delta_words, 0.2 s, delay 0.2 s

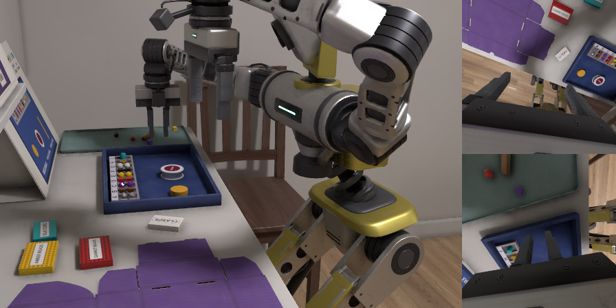R -180 389 1290, 0 100 0, 98 0 20, 26. L -31 193 810, 0 100 0, -40 0 92, 110. Base. Camera 456, 1 33 95, 100 -2 0

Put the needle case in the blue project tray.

R left 30 away 87 cw 13 L right 0 B500500500
